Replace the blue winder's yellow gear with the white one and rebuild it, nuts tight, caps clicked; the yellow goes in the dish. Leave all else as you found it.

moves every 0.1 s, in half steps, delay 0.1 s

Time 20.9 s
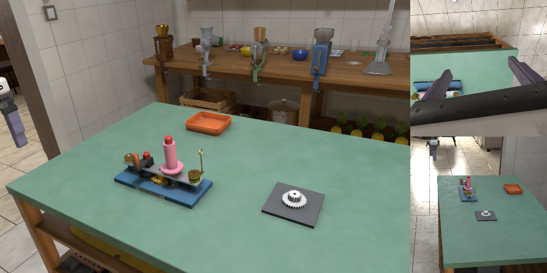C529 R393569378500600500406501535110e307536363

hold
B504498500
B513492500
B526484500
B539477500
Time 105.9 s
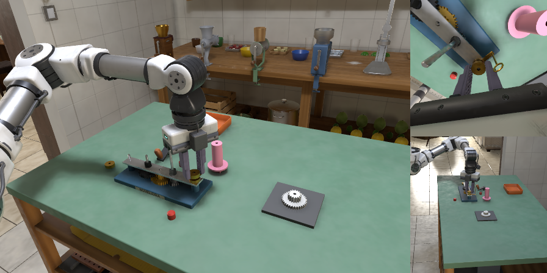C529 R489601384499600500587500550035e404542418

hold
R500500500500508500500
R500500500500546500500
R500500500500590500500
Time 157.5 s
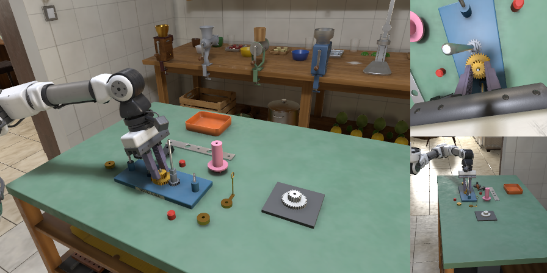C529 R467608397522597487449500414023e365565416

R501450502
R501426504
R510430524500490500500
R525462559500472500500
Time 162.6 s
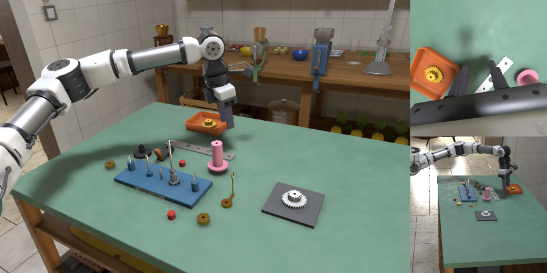C529 R514597438516599505527500404039e416551419

R543496403498532507500
R543498403498532507500
R545498402498534507500
R543498403500534506500
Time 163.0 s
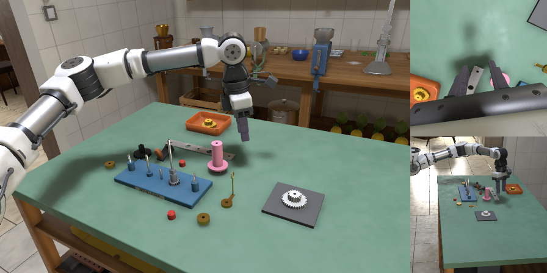C529 R524597415511599500500500400039e429550415

R543496403500534506500
R543496403500534506500
R543496403500534506500
R543498405502532506500
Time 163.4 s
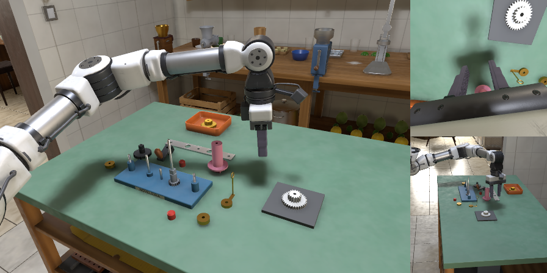C529 R533596394506600498475500403039e442549409

R541502405503532508500
R542508407503532508500
R533522425502526506500
R519538457501516502500
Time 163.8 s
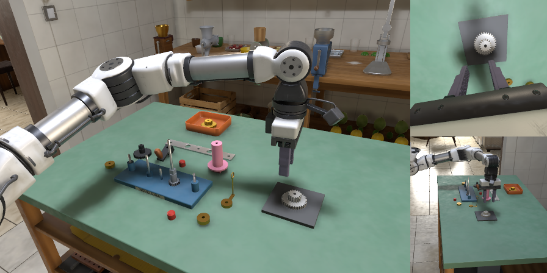C529 R542597374501600499453500412039e456549400

R507538485
R503526497
R501514497500500500500
R500508500
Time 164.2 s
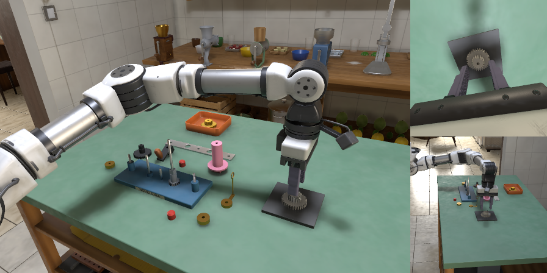C529 R544603370500600500449500414039e457552399

hold
R501504502
R500502500
hold
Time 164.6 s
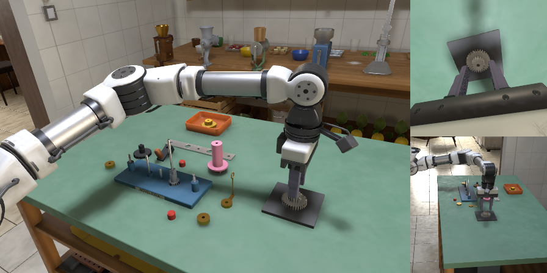C529 R544605370500600500449500414039e457553399

hold
R498516501500500500496
R499530503
R499534503
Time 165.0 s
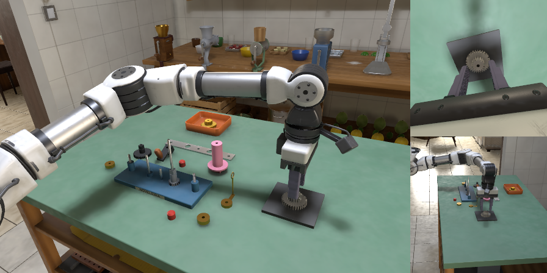C529 R543607370500600500449500414039e457554400

R500528500
R500516500
hold
hold
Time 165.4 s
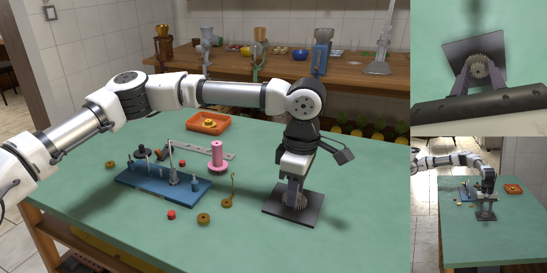C529 R543611371500600500449500414035e457556400

R500502500500500500465
hold
hold
hold
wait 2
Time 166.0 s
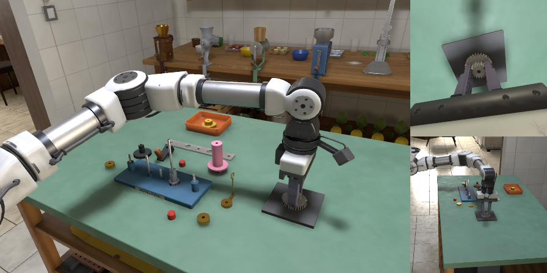C529 R543611371500600500449500414023e457556401

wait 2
R494490502
R487466505
R466446512
R437440520
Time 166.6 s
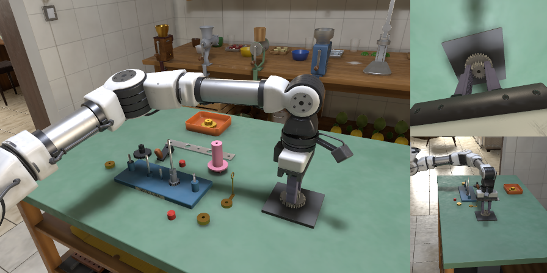C529 R541607371500600500449500414023e454552402

R417444529
R409448531
R407450532
R407450530
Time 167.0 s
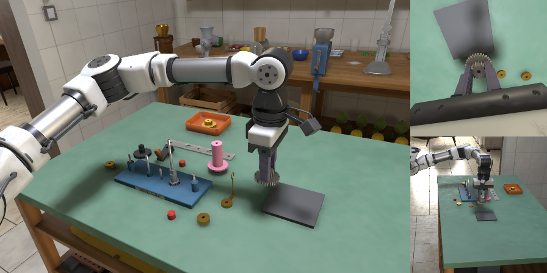C529 R524595377501600500449500414023e437546411

R405450531
R405452533e411484524
R407452532e412488520
R407452532
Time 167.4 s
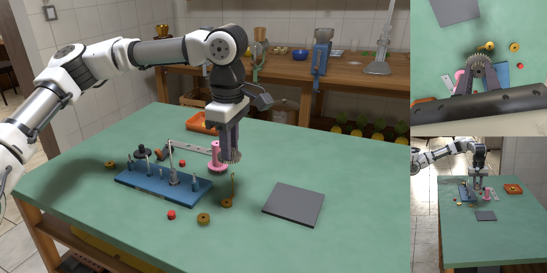C529 R504585384501600500449500414023e418542416

R405452533
R405452531
R407452530
R407454532
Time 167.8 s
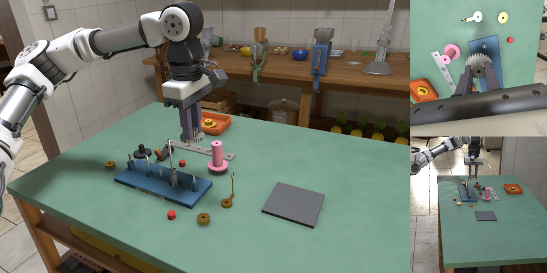C529 R485575391501600500449500414023e398539417

R417484529
R434534523
R458578514e438522498
R479600507e457520498
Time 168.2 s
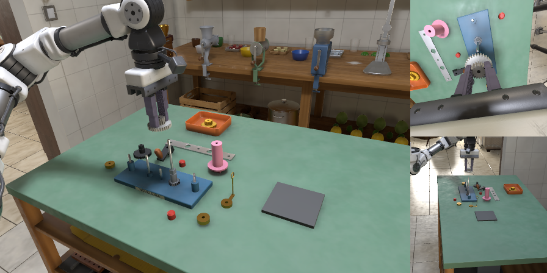C529 R469576396500600500449500414023e383543417

R492594503
R500576500
R502550499
R500526500
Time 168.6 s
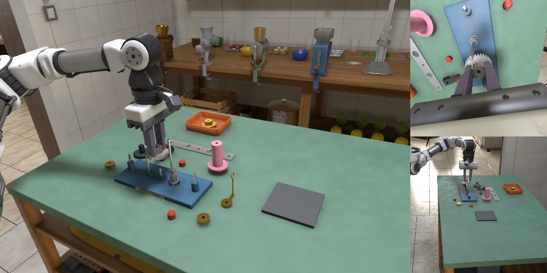C529 R468594397500600500449500414023e380549418

R501512502
R500506500
R500504500
R500504500
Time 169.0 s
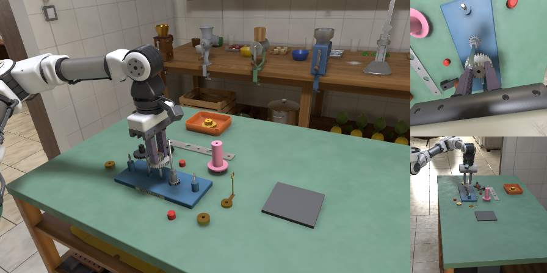C529 R468597397500600500449500414023e380550418

hold
hold
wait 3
R500502500
R500506500
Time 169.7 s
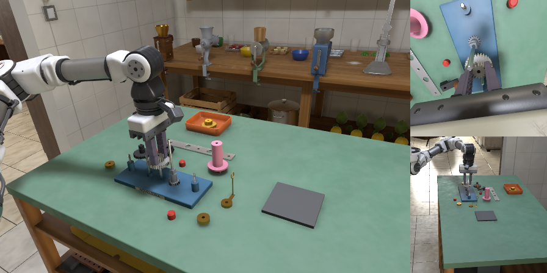C529 R468598397500600500449500414023e380550418

R500516500
R500524500
R500526500
R500522500
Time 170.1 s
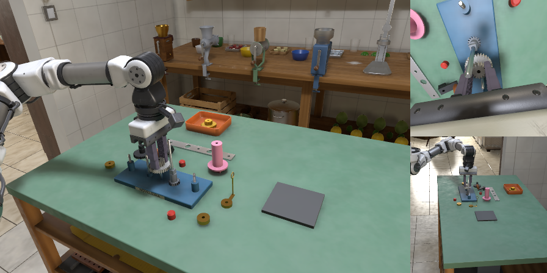C529 R468602397500600500449500414023e379552418

R500514500
hold
hold
hold
R500514500
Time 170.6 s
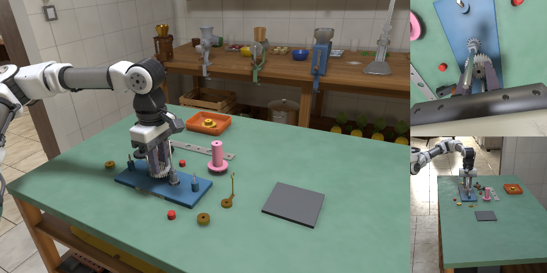C529 R468604397500600500449500414023e379553419

R500528500
R500530500
R500526500
hold
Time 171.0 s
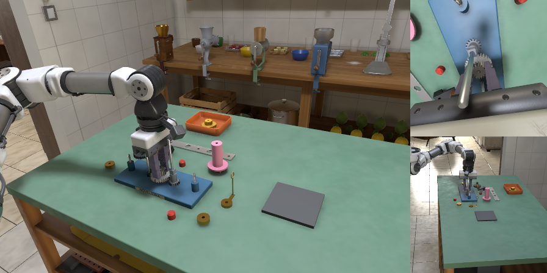C529 R468609397500600500449500414023e379555419

R500506500
hold
hold
R500502500502500499512
hold
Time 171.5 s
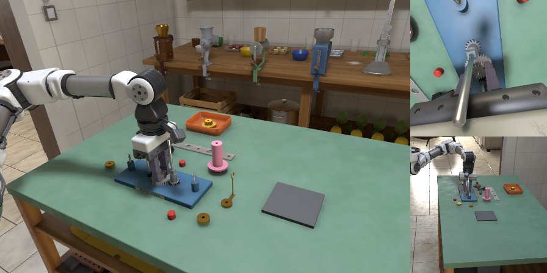C529 R468610397500600500449500414023e379555419

R500502500500500500500
hold
hold
hold
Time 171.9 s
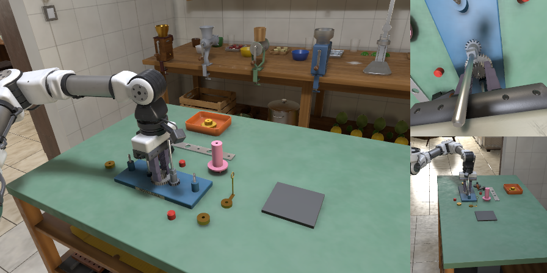C529 R468610397500600500449500414023e379555419

hold
hold
R498488501
R497462503
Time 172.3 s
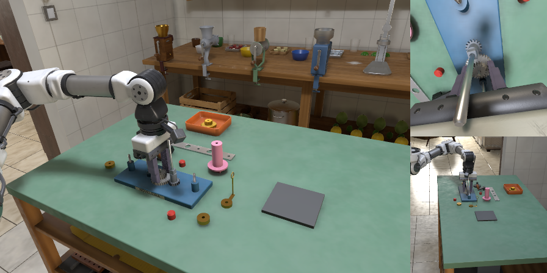C529 R468609397500600500449500414035e379555419

R493436515
R483418531
R471430552
R460460575
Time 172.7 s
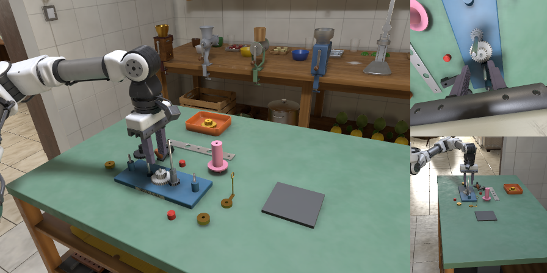C529 R464594403501600500449500414035e375549417

R454494588
R453520590e452510485
R453536590e456498481
R455540590
